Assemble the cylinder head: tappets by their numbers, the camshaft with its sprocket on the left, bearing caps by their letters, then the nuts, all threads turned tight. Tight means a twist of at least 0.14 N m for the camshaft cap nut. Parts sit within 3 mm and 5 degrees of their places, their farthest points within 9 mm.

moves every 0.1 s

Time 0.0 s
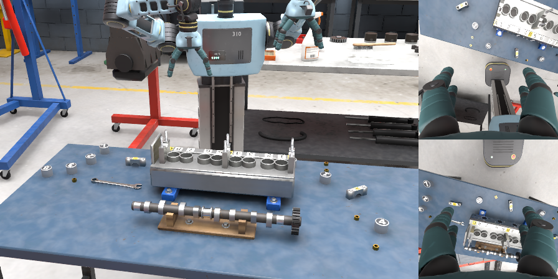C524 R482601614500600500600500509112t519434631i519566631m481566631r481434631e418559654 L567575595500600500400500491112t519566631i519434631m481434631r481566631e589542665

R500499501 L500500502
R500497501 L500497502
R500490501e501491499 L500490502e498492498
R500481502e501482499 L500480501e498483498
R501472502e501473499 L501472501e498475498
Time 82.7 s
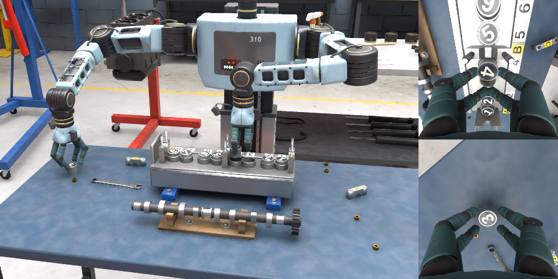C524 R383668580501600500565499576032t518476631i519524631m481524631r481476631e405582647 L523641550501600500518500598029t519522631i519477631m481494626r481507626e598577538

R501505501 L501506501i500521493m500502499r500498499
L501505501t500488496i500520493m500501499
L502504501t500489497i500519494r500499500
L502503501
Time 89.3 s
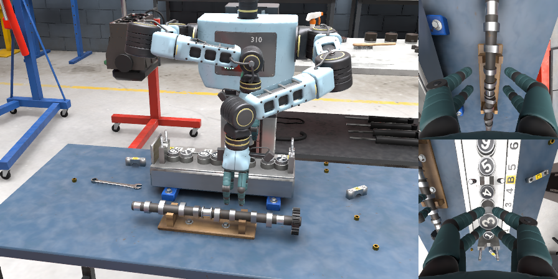C524 R527632549500600501519499598011t519487629i519514630m481513630r481488630e453563562 L516649499499600501483501401054t519535631i519465631m481465631r481536631e581580538

R504523500499499499500
R501518501 L500499501
R501512501
R500508501t499508497i501486494m501485493r501514494
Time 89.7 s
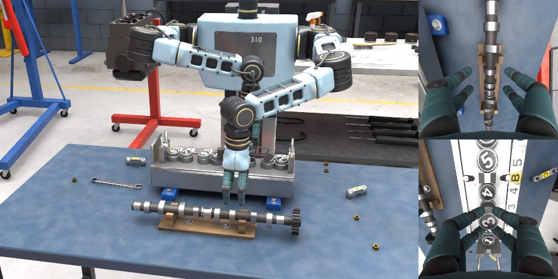C524 R528637549500600500518500598011t519487629i519514630m481513630r481488630e454567561 L516649499499600501483501401054t519535631i519465631m481465631r481536631e581580538

R500506501
R500505501i501486494m501485494r501514494
hold
R500502501
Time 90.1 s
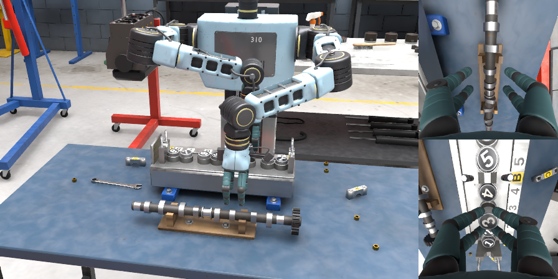C524 R528639549500600500518500598011t519487630i519514630m481513630r481488630e454568561 L516649499499600501483501401054t519535631i519465631m481465631r481536631e581580538

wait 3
Ri501486494m501485493r501514494
Ri501486494m501485493r501514494
Ri501486494m501485493r501514494
R499500502i501486494m501485493r501514494 L499499502
Ri501486494m501485493r501514494
Ri501486494m501485493r501514494
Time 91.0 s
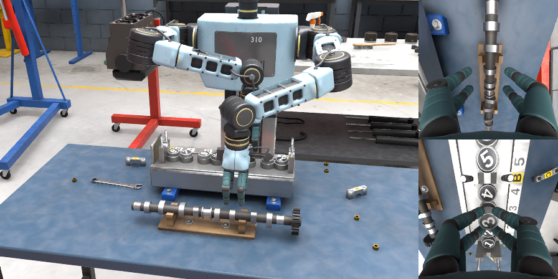C524 R528639549500600500518500598011t519487630i519514630m481513630r481488630e454568561 L515649499499600501483501402054t519535631i519465631m481465631r481536631e580580538

Ri501486494m501485493r501514494
Ri501486494m501485493r501514494 L500500501
Ri501486494m501485493r501514494
Ri501486494m501485493r501514494
R500502500t499513495i501479490m501478489r501521490
R500506500t499515494i501477488m501476487r501523488
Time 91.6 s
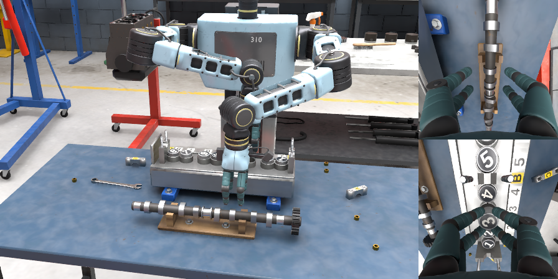C524 R528640549500600500518500598010t519487630i519514630m481512630r481488630e454568561 L515649499499600501483501402054t519535631i519465631m481465631r481536631e580580538

R500509500i501477488m501476487r501523488
R500509500t499514494i501478489m501477487r501522488
R500508501t499513494i501479489m501478488r501521489
R500506501t499512495i501480490m501479489r501520490
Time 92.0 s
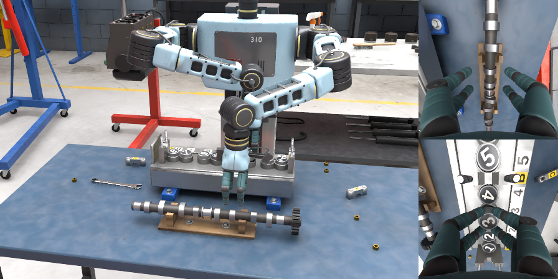C524 R528643549500600500518500598010t519488630i519514629m481512630r481489630e454570560 L515650499499600501483501402054t519535631i519465631m481465631r481536631e580580538

R500505501t499511495i501481490m501480489r501519490
R500504501i501481491m501480490r501519491
R500503501i501481491m501480490r501519491
R500503501t499512495i501481491m501480490r501519490
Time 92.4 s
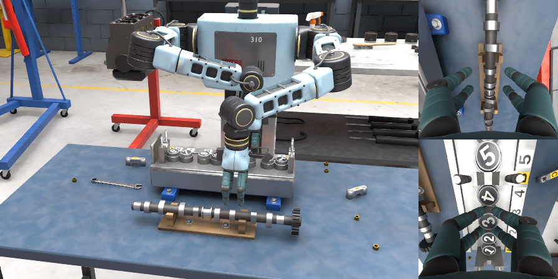C524 R528644549500600500518500598010t519487630i519513629m481512630r481488630e454570560 L515649499499600501483501402054t519535631i519465631m481465631r481536631e580580538

R500504501i501481491m501480490r501519490
R500506501i501481491m501480490r501519490
R500507501i501481491m501480490r501519490
R500507501i502481491m502480490r502519490
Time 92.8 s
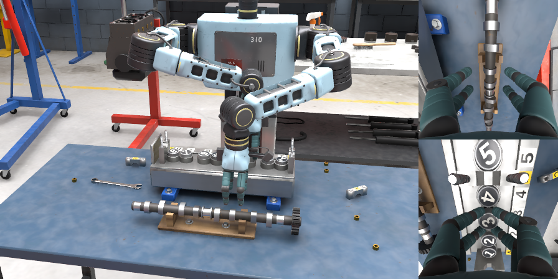C524 R528646549500600500518500598010t519487630i519513629m481512630r481488630e455571560 L515649499499600501483501401054t519535631i519465631m481465631r481536631e580580538

R500505501i502481491m502480490r502519490
Ri502481491m502480490r502519490
Ri502481491m502480490r502519490
Ri502481491m502480490r502519490
Ri502481491m502480490r502519490
Ri502481491m502480490r502519490
Ri502481491m502480490r502519490
R500500501t500506498i501490496m501490496r501510496
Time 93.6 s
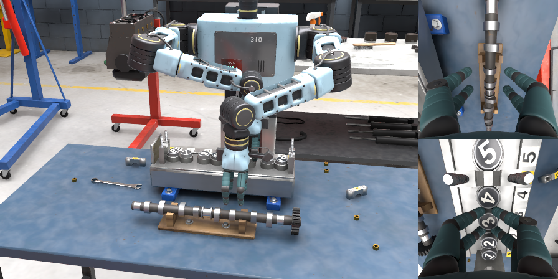C524 R528647549500600500518500598010t519487630i519514629m481512630r481488630e455572560 L515649499499600501483501402054t519535631i519465631m481465631r481536631e580580538

Rt500501500i500501500m500501500r500501500
R500501501t500498500i500502500m500502500r500498500
Rt500496500i500504500m500504500r500496500
Rt499491500i500507500m500508500r500490500
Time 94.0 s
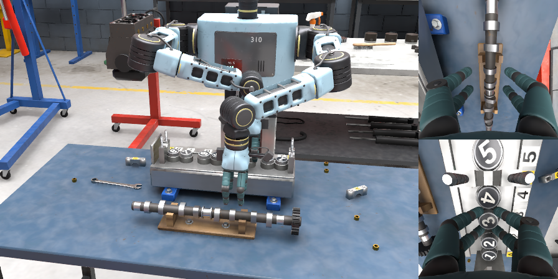C524 R528648549500600500518500598017t519484630i519517630m481515630r481485630e455572560 L515649499499600501483501401054t519535631i519465631m481465631r481536631e580580538

Rt499490501i500510501m500511501r500489501
Rm500510501
Rt500497501i500503501m500504501r500496501
hold
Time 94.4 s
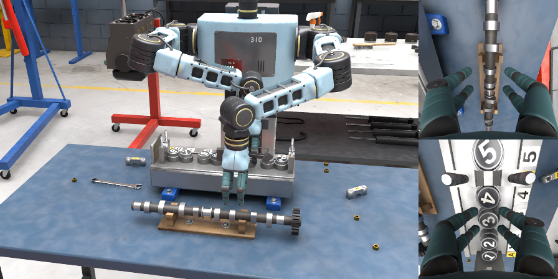C524 R528648549500600500518500598033t518476631i519525631m481525631r481476631e455572560 L515649499499600501483501402054t519535631i519465631m481465631r481536631e580580538

R500496501e501496500
R500491501e498492501
R500482501 L498500501
R500471501 L496500501
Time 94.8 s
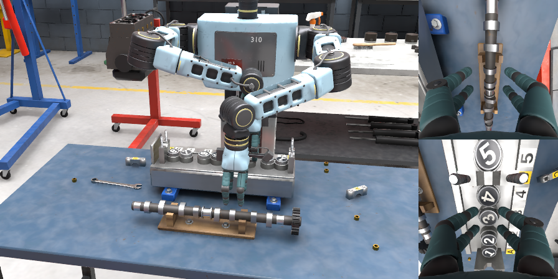C524 R528645549501600500518500598032t518476631i519524631m481524631r481476631e455570560 L515650499499600501483501402054t519535631i519465631m481465631r481536631e580580538

R498461501500502500500 L492500501
R495455502500504500500 L489501501
R490456502500508500500 L487502502
R482463502500514500500 L487502501500501500500
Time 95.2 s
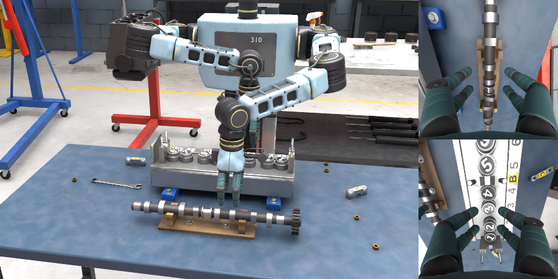C524 R526631549501600500523500597032t518476631i519524631m481524631r481476631e452565562 L512650499500600501483501402054t519535631i519465631m481465631r481536631e577581538

R471473502500520500500e472484513 L488502501
R459483502500527500500 L491502501
R447492502501533500500 L494501501
R437496502501538500500 L497501501499500500500
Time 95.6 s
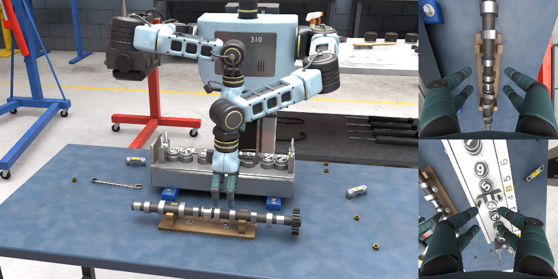C524 R513626549501600499550500586032t518476631i519524631m481524631r481476631e441561567 L509651499500600501482501402054t519535631i519465631m481465631r481536631e573582539

R431499502501541501500e443499537 L499500501
R427500502501542501500
R426500503501543501500
R425500503501543501500
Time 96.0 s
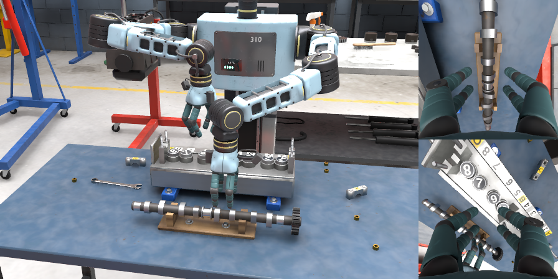C524 R490626549501600500583499556032t518476631i519524631m481524631r481476631e423561580 L509651499500600500482500402054t519535631i519465631m481465631r481536631e573582539

R424500503500544501500
R424500503500544501500e461510558
R424501503500544501500
R425501503501544501500
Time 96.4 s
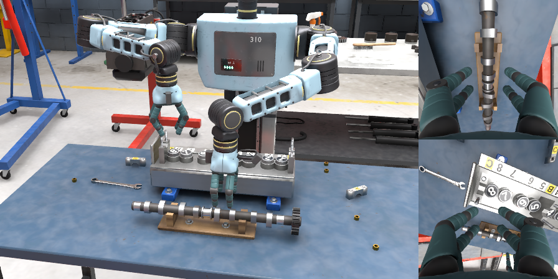C524 R466626550501600499599499511032t518476631i519524631m481524631r481476631e409565598 L508651499500600500482500402054t519535631i519465631m481465631r481536631e573582539

R425503503501543501500
R425506502501543501500
R425510502500543501500
R426515502500543502500
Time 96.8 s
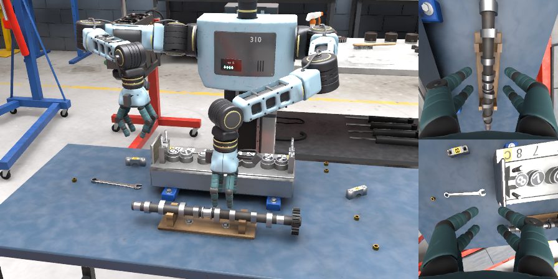C524 R443628550502600499594498465032t518476631i519524631m481524631r481476631e403570615 L508651499500600500482500402054t519535631i519465631m481465631r481536631e573582539

R426518503501543502500
R426521503501542502500
R426522503500542501500
R427523503500542501500
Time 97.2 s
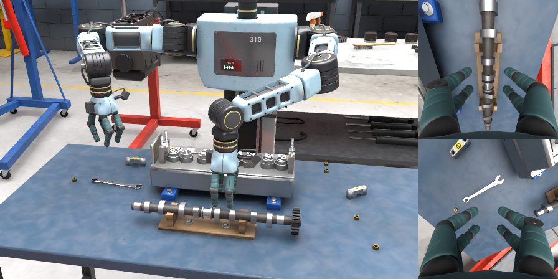C524 R420634551501600500569499427032t518476631i519524631m481524631r481476631e402575625 L509651499500600500482500402054t519535631i519465631m481465631r481536631e573582539

R427522503500542501500
R428522503500542502500
R431522503500540502500
R435523502500538502500
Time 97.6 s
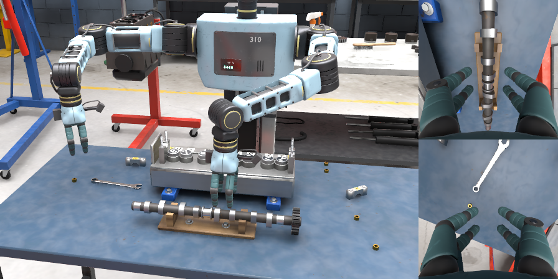C524 R398641551501600500531500405032t518476631i519524631m481524631r481476631e402577628 L508651499500600500482500402054t519535631i519465631m481465631r481536631e573582539

R443523502500535501500
R453523502500531501500
R465521502500525502500e500498487
R477520502500519502500
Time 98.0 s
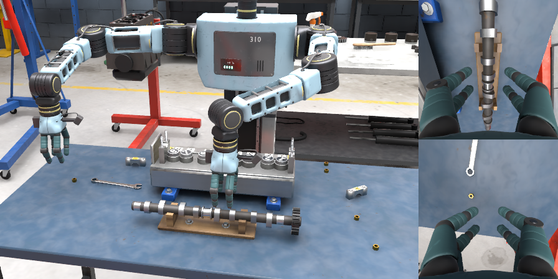C524 R383648552501600500498500400032t518476631i519524631m481524631r481476631e402577625 L508651499500600500482500402054t519535631i519465631m481465631r481536631e573582539

R487516501500513502500
R494512501500508501500
R498507501
hold
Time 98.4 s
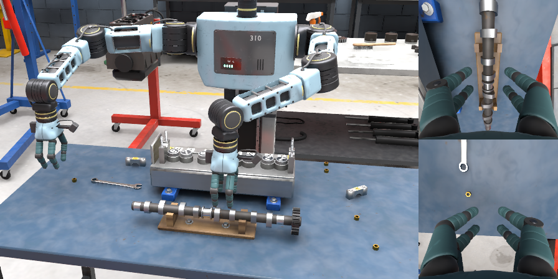C524 R381652552500600500489500401032t518476631i519524631m481524631r481476631e402577623 L509651499500600500482500402054t519535631i519465631m481465631r481536631e573581539

R501501501
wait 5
R502498501 L502499501
hold
hold
hold
hold
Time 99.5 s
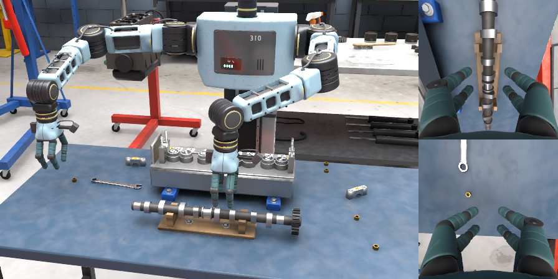C524 R381652552500600500489500401032t518476631i519524631m481524631r481476631e402577623 L509651499500600500482500402054t519535631i519465631m481465631r481536631e573581539

L502507501
L502515502
L502522502
L502524502
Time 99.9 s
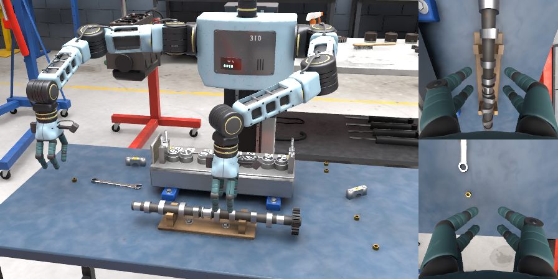C524 R381652552500600500489500401032t518476631i519524631m481524631r481476631e402577623 L509656499500600500482500402054t519535631i519465631m481465631r481536631e573583539

L502524501
L502523501
L502521501
L502518502
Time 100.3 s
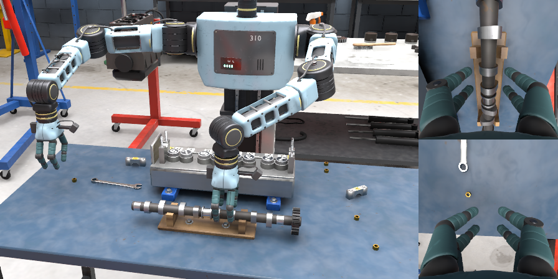C524 R381652552500600500489500401032t518476631i519524631m481524631r481476631e402577623 L509663499500600501482500402054t519535631i519465631m481465631r481536631e571587540

L501514501
L501510501
hold
hold
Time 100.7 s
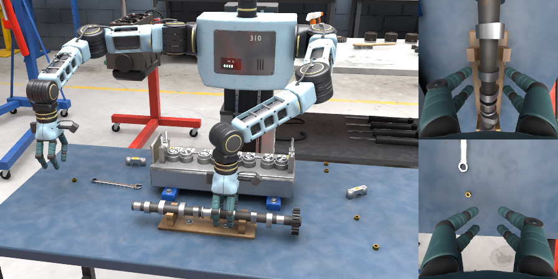C524 R381652552500600500489500401032t518476631i519524631m481524631r481476631e402577623 L509666499500600500482500402054t519535631i519465631m481465631r481536631e570589541

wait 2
Lt500488500i500512500m500512500r500488500
L501500501
Lt500488500i500512500m500512500r500488500
Lt500488500i500513500m500513500r500487500
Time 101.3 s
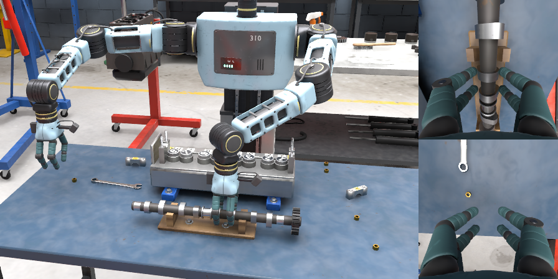C524 R381652552500600500489500401032t518476631i519524631m481524631r481476631e402577623 L509666499500600500482500402033t519524631i519474632m481475631r481527632e570589541

Lt500489500i500501500m500512500r500500499
Lt500490496i500519493m500516494r500480493
Lt500475486i500542476m500537477r500458476
Lt500463474i500555455m500550456r500445456
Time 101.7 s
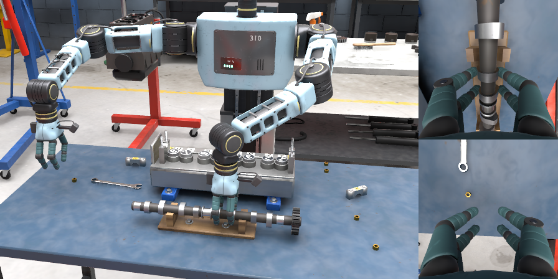C524 R381653552500600500489500401032t518476631i519524631m481524631r481476631e402577623 L509667499500600500482500402027t519520631i519476631m481480631r481525631e570589541

Lt500463475i500554454m500550456r500445455
L502498502i500554455m500549457
Lt499465477
hold
R502499501 Lt500465477r500446456
L501495502
L501491502
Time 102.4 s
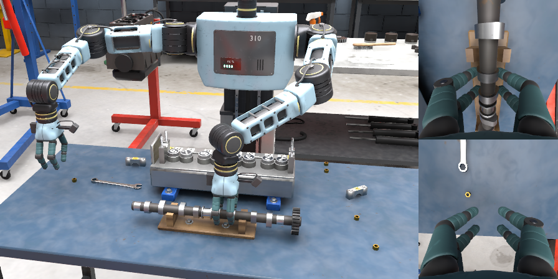C524 R381653552500600500489500401032t518476631i519524631m481524631r481476631e402577623 L509667499500600500483500402026t519518630i519477631m481481631r481524631e570589541

L502485502
L502476503
L502465505
L502456507
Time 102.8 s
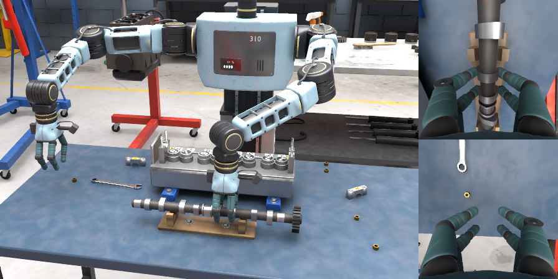C524 R381653551500600500489500401032t518476631i519524631m481524631r481476631e402577623 L509664499500600501482500402026t519519630i519477631m481480631r481524631e572587540

L504444511
L504441514
L506441519
L507446524
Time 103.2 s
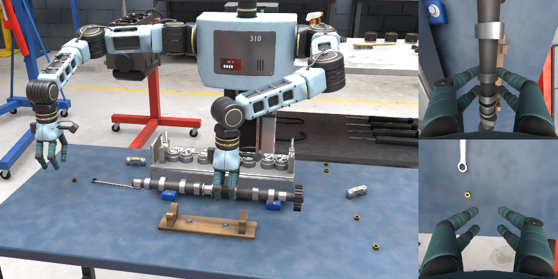C524 R381653551500600500489500401032t518476631i519524631m481524631r481476631e402577623 L510649502500600500482500402026t519519630i519477631m481480631r481524631e578579538

L509449529
L510452533
L511455537
L512458539
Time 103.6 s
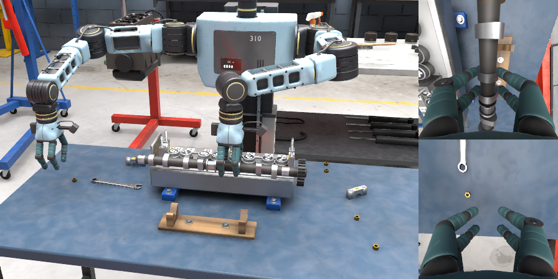C524 R381653551500600500489500401032t518476631i519524631m481524631r481476631e402577623 L513636511500600500482500402026t519519630i519477631m481480631r481524631e585572537

L512460540
L512463542
L513467544
L513471545
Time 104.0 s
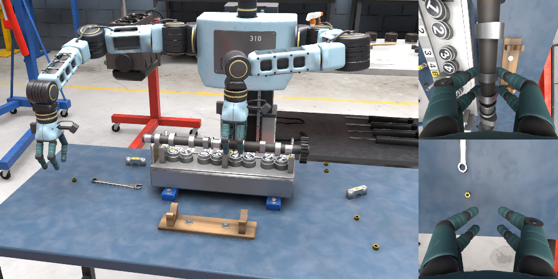C524 R381653551500600500489500401032t518476631i519524631m481524631r481476631e402577623 L516626524499600500482500402026t519518630i519477631m481480631r481524631e592567538

L514476546
L514481546
L513487544
L512493541e509496502
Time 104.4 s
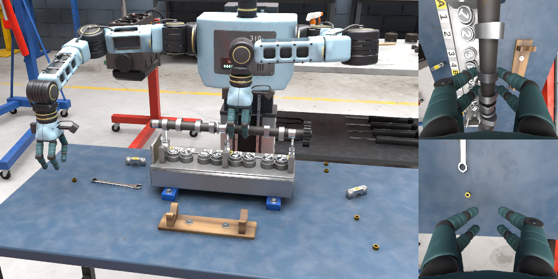C524 R381653552500600500489500401032t518476631i519524631m481524631r481476631e402577623 L520622537499600499482499402026t519518630i519477631m481480631r481524631e597564539

L510501535e506499501
L508507529e505503500
L507513522e501504500
L505516516e500507499
